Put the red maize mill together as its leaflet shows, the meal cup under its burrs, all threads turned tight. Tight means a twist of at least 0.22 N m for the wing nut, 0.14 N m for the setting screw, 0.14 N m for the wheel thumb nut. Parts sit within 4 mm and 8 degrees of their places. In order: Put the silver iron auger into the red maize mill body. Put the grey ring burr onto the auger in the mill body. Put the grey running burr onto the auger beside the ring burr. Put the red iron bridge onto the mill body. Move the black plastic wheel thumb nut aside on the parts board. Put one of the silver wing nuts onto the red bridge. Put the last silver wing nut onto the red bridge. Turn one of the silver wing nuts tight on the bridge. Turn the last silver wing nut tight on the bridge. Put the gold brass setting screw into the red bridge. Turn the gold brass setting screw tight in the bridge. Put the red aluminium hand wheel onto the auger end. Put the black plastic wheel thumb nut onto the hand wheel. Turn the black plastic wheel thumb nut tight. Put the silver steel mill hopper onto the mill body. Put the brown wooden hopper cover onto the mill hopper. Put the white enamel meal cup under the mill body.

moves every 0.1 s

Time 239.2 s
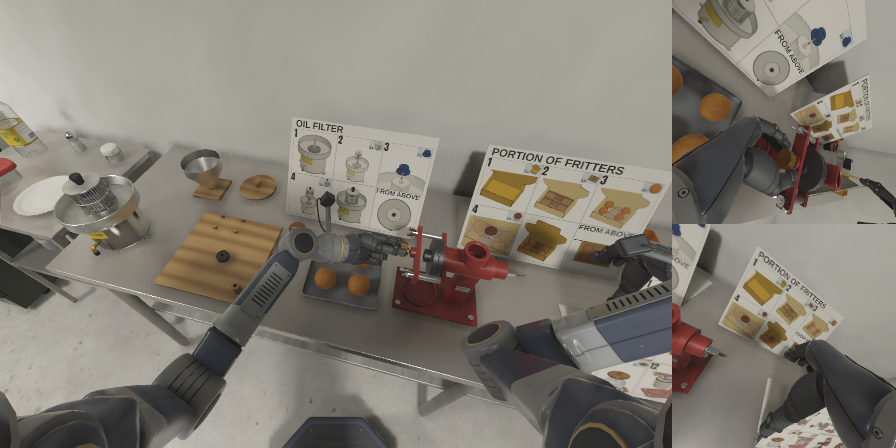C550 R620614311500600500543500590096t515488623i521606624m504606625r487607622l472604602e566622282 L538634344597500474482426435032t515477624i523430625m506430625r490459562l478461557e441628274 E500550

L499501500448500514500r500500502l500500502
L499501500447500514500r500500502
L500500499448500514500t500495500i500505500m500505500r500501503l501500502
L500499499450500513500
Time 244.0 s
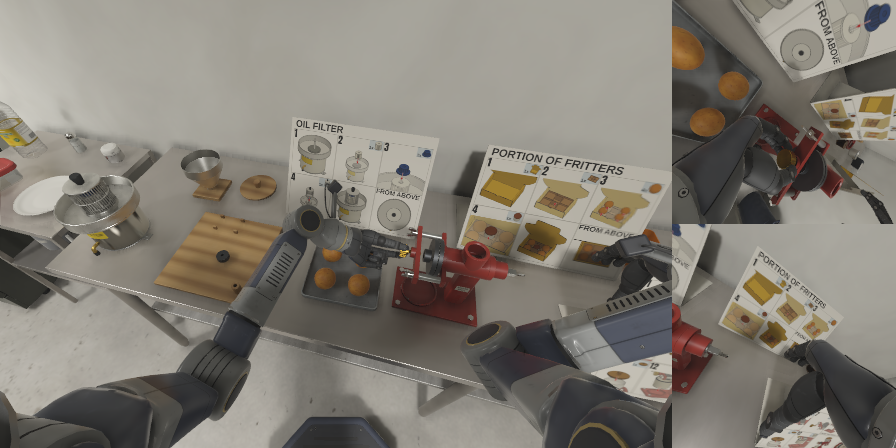C550 R620614311500600500543500590096t515488623i521606624m504606625r487607622l472604602e565622282 L538634344597501474487414451021t516471623i524436625m506434625r490460563l479460557e450628275 E500550

L498498499546500487500t502470488i498516494m499516493r500500497l500500498
L498498498541499489500l500500498
L499498498538499489500t501471488i497515495r500500497l500500498
L499499499535500490500m501517493r500500497l500499498
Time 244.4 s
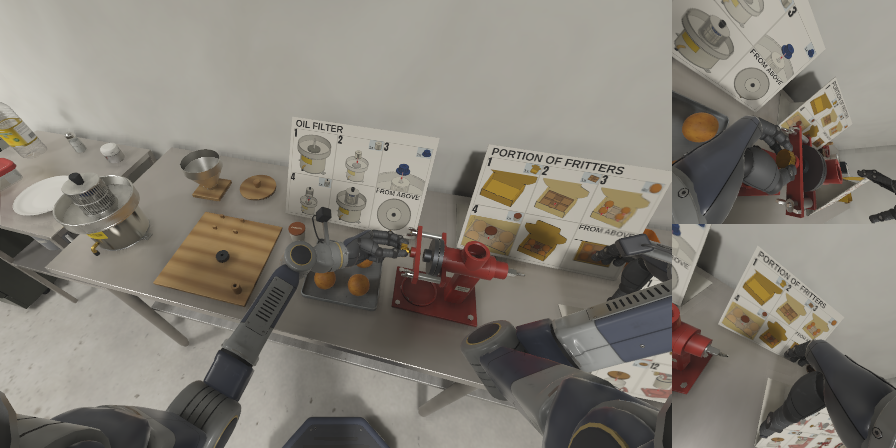C550 R620614311500600500543500590096t515488623i521606624m504606625r487607622l472604602e565622282 L538634343597500474477458413019t516470623i525437624m505434625r490460561l479460554e448633262 E500550

L499499499534500491500
L499499499534500491500t501482494i499509497m501510496l500500499
L499499499534500491500t500497499i500501499m499502499r500500501l500501501
L498499499535499491500t500501500i500499500m499499500
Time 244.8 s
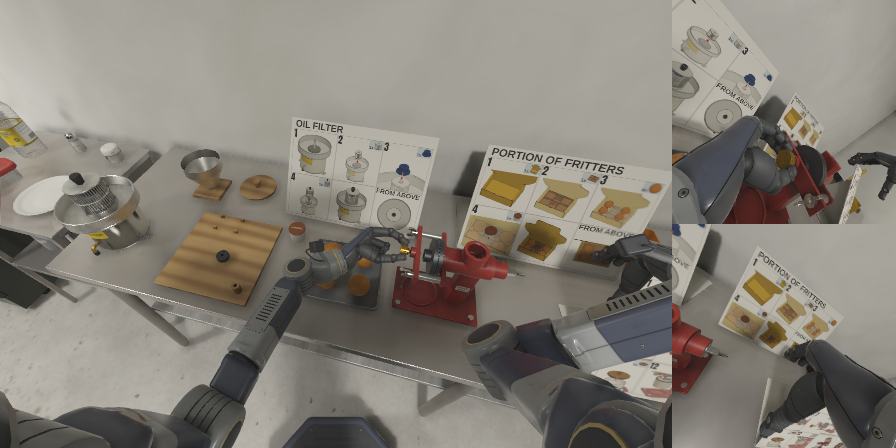C550 R620614311500600500543500590096t515488623i521606624m504606625r487607622l472604602e565622282 L538634344596500474474516405021t516471624i524437624m505434625r490460559l478460553e451632262 E500550

L498499499525499493500t500501500i500497500m499497500e513496509
L499499499498500500500t500502500i500496500m500496500r500500501
L500500499474500507500i500497500m500497500
L499499499466500509500t499501499m500499500
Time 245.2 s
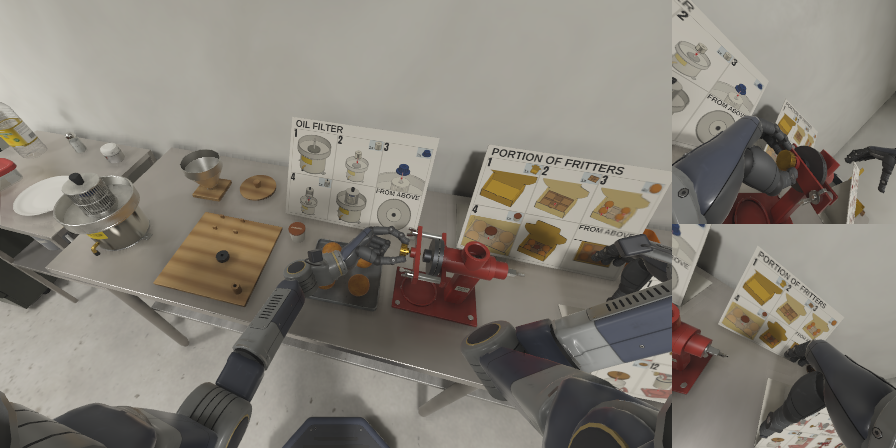C550 R620614311500600500543500590096t515488623i521606624m504606625r487607622l472604602e565622282 L538634343597500474475525406027t516474624i524433624m504431625r490460560l478460554e452633261 E500550

L499498499467500509500
L499499500467500509500t500502500i500499500r500500502l500500502
L499499500466500508500t500502501i500498501m501500500r500499503l501501502
L499499500464500509500i500498501r500499503l501501503
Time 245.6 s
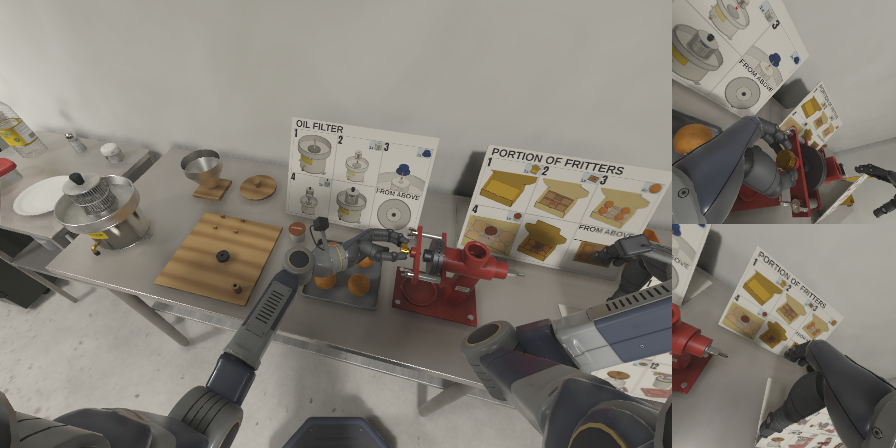C550 R620614311500600500543500590096t515488623i521606624m504606625r487607622l472604602e565622282 L538634344596500474475466409030t515476624i524432625m505430625r491460562l479461555e450633261 E500550

L499500500462499510500r500499503
L499500500458499511500i500499500m501499500r500500502l500500502
L499500500452500513500r499500502e511485538
L500501500448501514500l500500501
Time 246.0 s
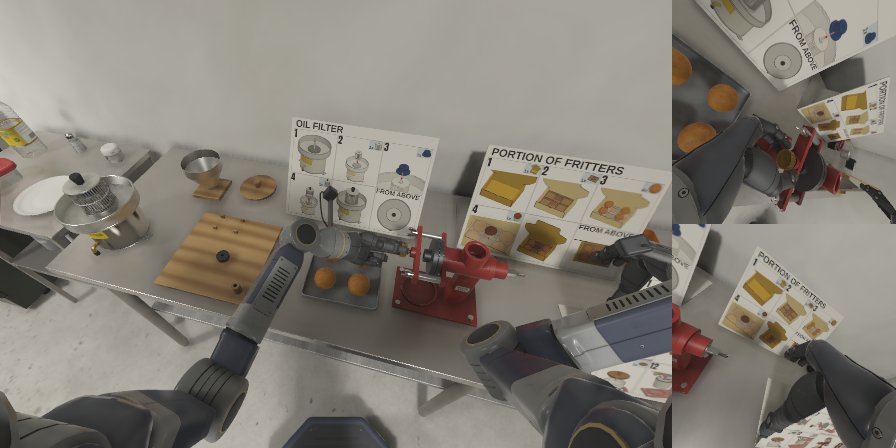C550 R620614311500600500543500590096t515488623i521606624m504606625r487607622l472604602e565622282 L537634344597500475486415448032t515477624i524430625m506430625r490460565l479461558e452629273 E500550

L500501500447500514500r500500501l500500501
L499500500448500513500t500496500i500505500m500504500l500500501
L500499498451501512500
L500498497458501511500t500496500i500505500m500504500
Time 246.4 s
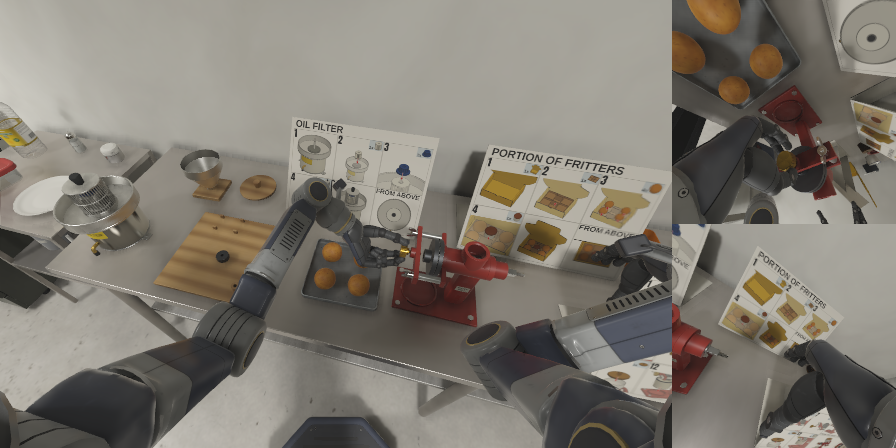C550 R620614311500600500543500590096t515488623i521606624m504606625r487607622l472604602e565622282 L537635344597500475504401514028t515475624i524432625m506431625r490460566l479461559e458616291 E500550

L499498498475501507500t500501500i500504500m500504500
Lt500494499i499503499m500503499
Lt501481494i498508497m500508496r500500498l500499498
Lt503470489i497514495m499514494r500500497l501500497
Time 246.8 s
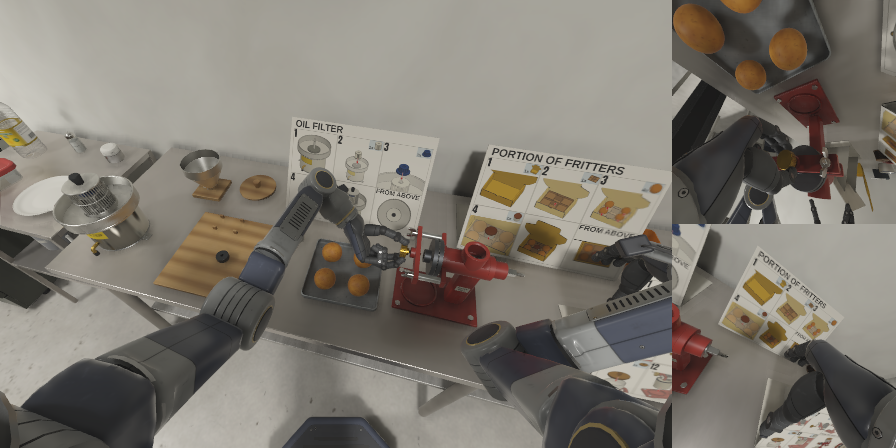C550 R619614311500600500543500590096t515488623i521606624m504606625r487607622l472604602e565622282 L537635344597501474512411544023t515473624i524436625m506434625r490460566l479461559e461611296 E500550

Lt503470488i498516495m499515494l501499497
Lt503470488i498517494m499516493r500500497l501499497
L499499498513500496500m500516494r500500497
L499499498532500491500i497516494r500500497l500500498
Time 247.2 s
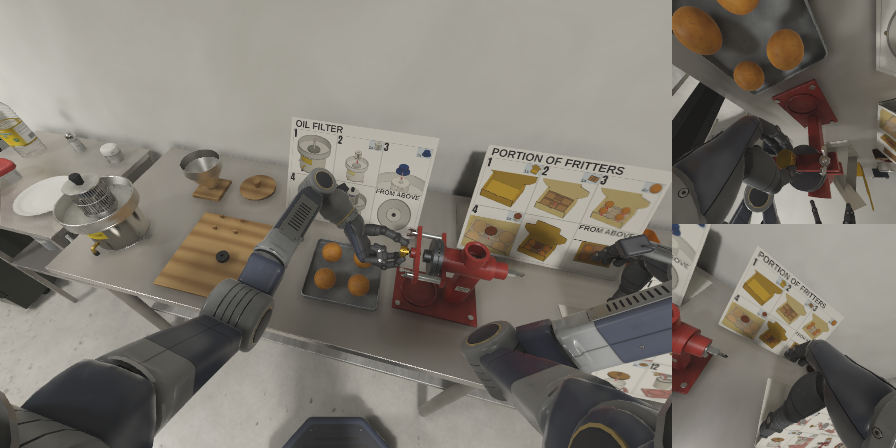C550 R619614311500600500543500590096t515488623i521606624m504606625r487607622l472604602e565622282 L538635344597500474510408537020t516470624i525437625m505435625r490460561l479460555e460613295 E500550

L499499498545500488500i497515495m500515494r500500497l500500498
L499498498551500487500t502472489i497514495m500514494l500500498
L499498499553500486500t501474490i497513495m500513494r500499497l500499498
L499498498553500485500t501475491m500512495
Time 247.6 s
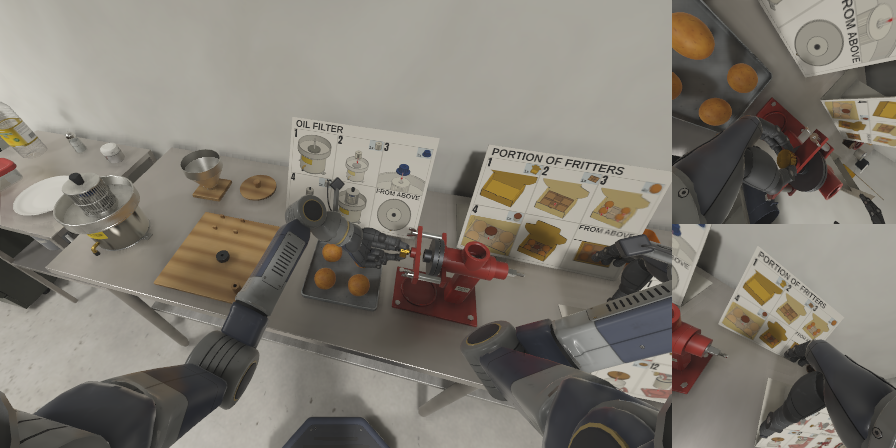C550 R620614311500600500543500590096t515488623i521606624m504606625r487607622l472604602e565622282 L538634344596501474491407465020t516471624i524437625m505435625r491459558l479460552e454626277 E500550

L499498498550499486500t501476491i497513496l500499499
L499498498545499488500r499499499l500499499
L499498498541500489500
L500499498538500489500
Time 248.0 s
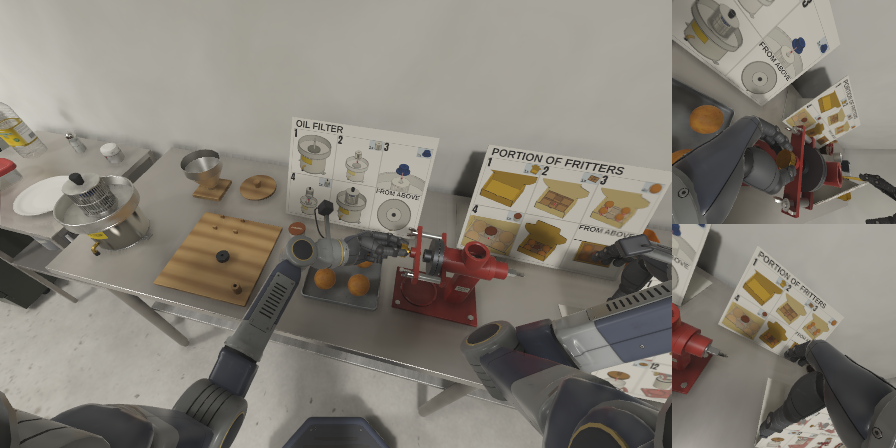C550 R620614311500600500543500590096t515488623i521606624m504606625r487607622l472604602e565622282 L538634344597501474477453415020t515470624i524437625m505434625r490458556l478458551e451632262 E500550

L499499498536500490500
L499499498535500490500t502477492i498512496r500499499
L499500498534500490500t501489497i499506498m500506498r500499500
L499500498535500491500t500501500i500499500m500500501r500501500
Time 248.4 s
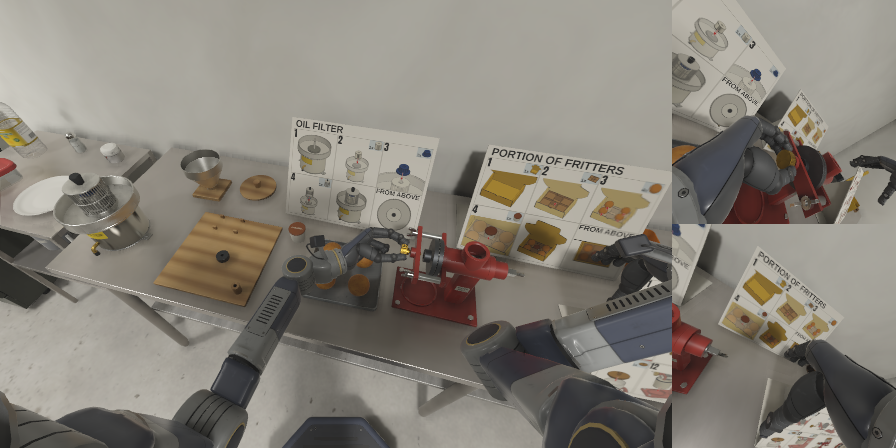C550 R620614311500600500543500590096t515488623i521606624m504606625r487607622l472604602e565622282 L538634343597500474474507404021t515471624i523437625m505434625r490457556l478458551e452633260 E500550

L499499499535500491500t500501500i500498500m500498500r500501500
L499499499517499495500t500502500i500498500m500497500
L500500499489499503500t499503500i500497500m500496500
L500500499471500508500i500497500m500498500
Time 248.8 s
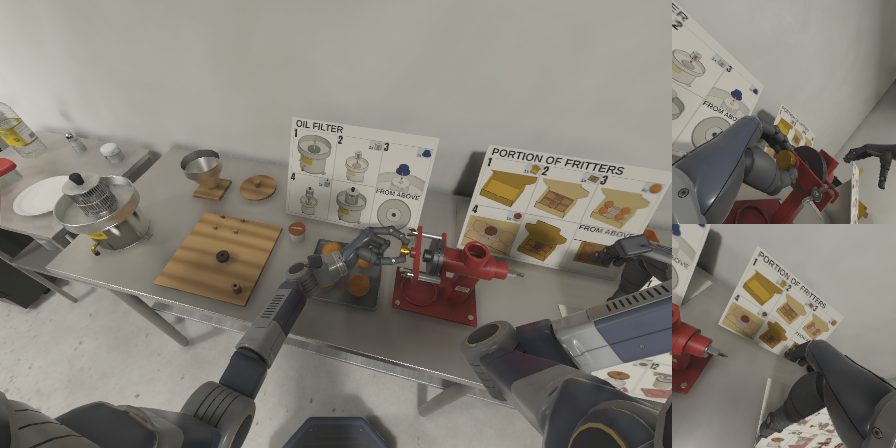C550 R620614311500600500543500590096t515488623i521606624m504606625r487607622l472604602e565622282 L538634343597500474475527407027t516474624i524434625m505431625r490458556l478458551e454632262 E500550

L499498500466500509500t499503500i500496500r500500502l500501501
L498499500466500509500t500502500m501500500r500501504
L499499500466500508500l501502505
L499499500465500508500r500501506l501501504
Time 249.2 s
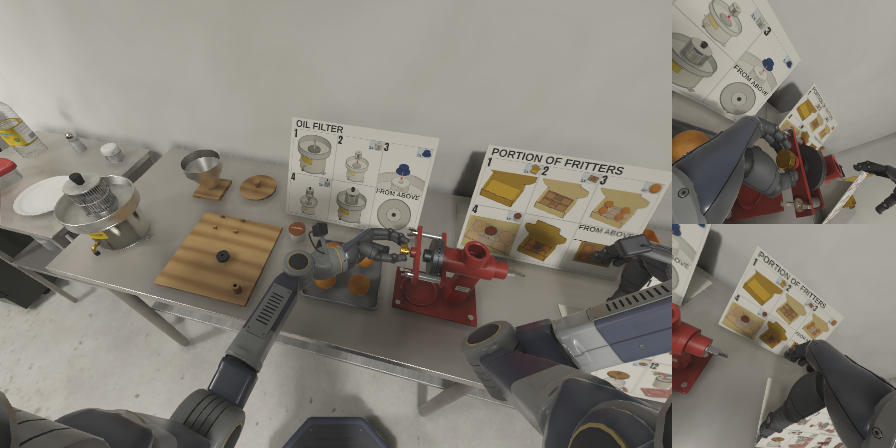C550 R620614311500600500543500590096t515488623i521606624m504606625r487607622l472604602e565622282 L538634344597500474474481405032t515477624i524430625m505430625r490459559l478459552e451633260 E500550

L499499500464500510500l501502504
L499500501462500511500r500500504l500501504
L499500501456500512500r500500502
L499501500450500513500r500500502
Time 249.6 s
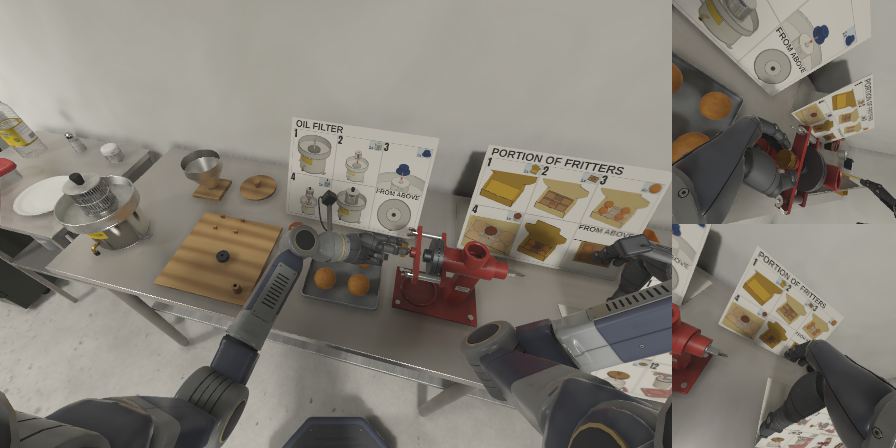C550 R620614311500600500543500590096t515488623i521606624m504606625r487607622l472604602e565622282 L538634344597500474483424438032t515477624i524430625m506430625r490460565l479461558e452630270 E500550

L499501500448499514500l500499501
L500500499447500514500i500502500m500502500
L500499499449501513500t500496501i500505500m500505500
L500499498452501512500m500505500
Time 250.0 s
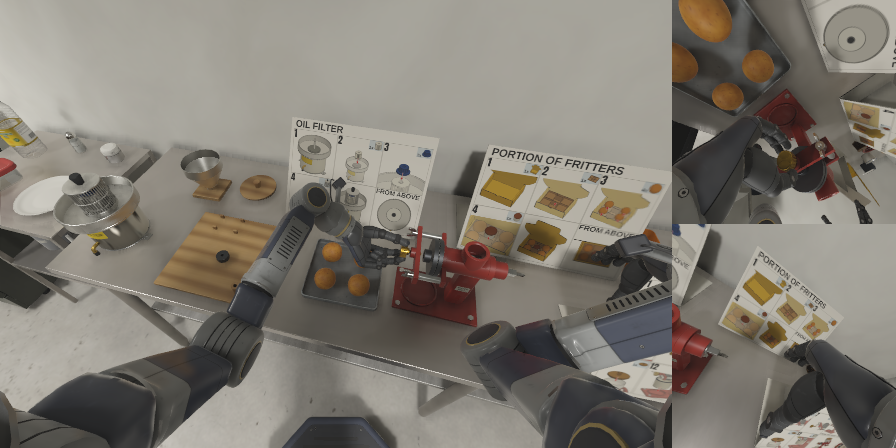C550 R620614311500600500543500590096t515488623i521606624m504606625r487607622l472604602e565622282 L538635344597500475503401511029t515476624i524432625m506432625r490460566l478461559e457619288 E500550

L499498498471500507500t500496500i500505500m500505500
L500498498509500497500t500498500i500501500m500501500
L500498498539500490500t501488496i499505498m500506497r500500499l501500499
L499497498550500487500t502478493i499510497m500511495r500500497l501500497
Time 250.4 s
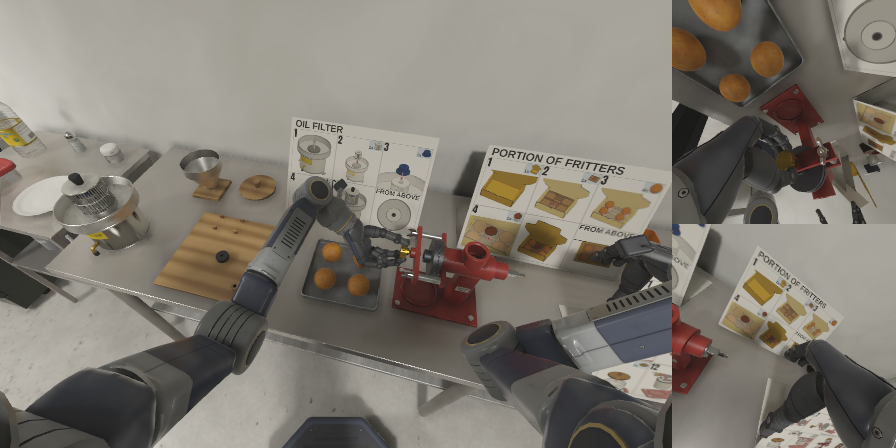C550 R619614311500600500543500590096t515488623i521606624m504606625r487607622l472604602e565622281 L538635344597500475505402518024t515473625i524435625m506434626r490460566l478461559e457619287 E500550

L499498498553501486500t502468487i498514495m500516493
L499498498554500486500i498515495m499517493r500500497l501500497
L498498498552500486500i498516495r500500497
L498499498546500487500t500470488m499518493r500500497l500500498
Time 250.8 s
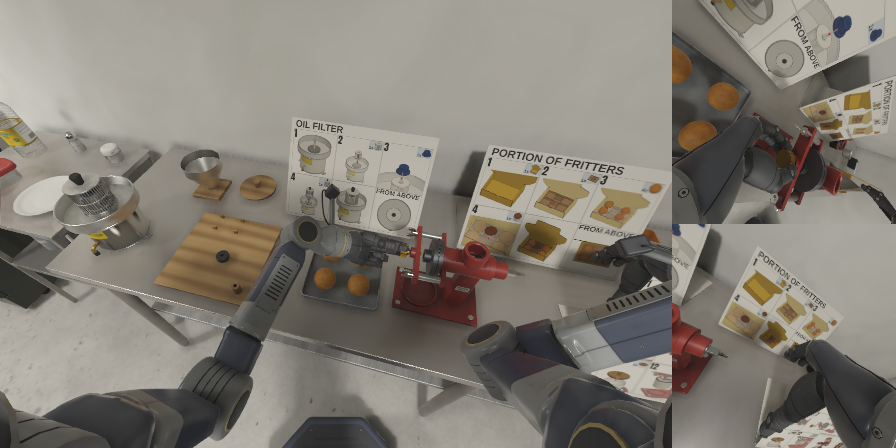C550 R620614311500600500543500590096t515488623i521606624m504606625r487607622l472604602e565622282 L538634344596500474483426435019t518469624i524437625m505434625r490460562l479461555e452630269 E500550

L499499498541500488500t500472489i497515495m501517493r500500497l500500498
L499499498538499489500t499473489i497512495r500500497l500500498
L498500498536499490500t499476491i497510496m501514494r500499497l500499498
L499500498534499491500t499479493i498509497m500513495l500499498
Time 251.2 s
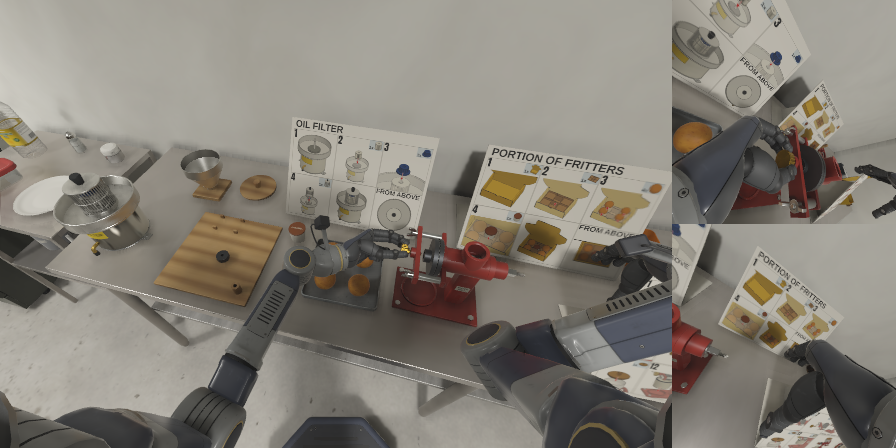C550 R620614311500600500543500590096t515488623i521606624m504606625r487607622l472604602e565622282 L538634343596500474474477406019t516470624i524438625m506434625r490460558l479460553e451633260 E500550

L499500499533500491500t499488496i499505498m500508497r500500499l500500499
L499500499534500491500t500498500i500501500m500502500r500501501l500501501
L499500499535500491500t500501500i500499500m500499500
L498500499525499493500t500502500i500498500m500498500
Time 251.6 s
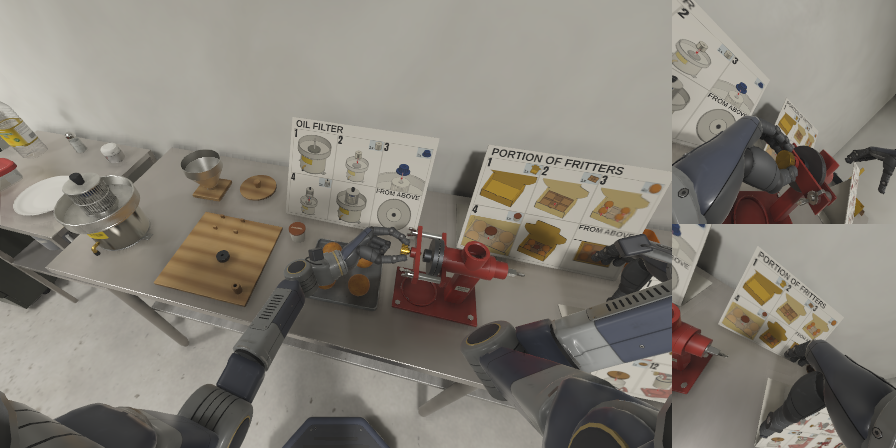C550 R620614311500600500543500590096t515488623i521606624m504606625r487607622l472604602e565622282 L538634343596500474475529408022t517472624i524437625m505433626r491461558l478460553e454632262 E500550

L499500499498499500500t499502500i500497500m500496500
L499500499474500507500t499504499i500495500m500496499r500500502l501500501
L499499499466500509500t498503500m501498500l500500502
L499498499466500509500i500497501r500499504
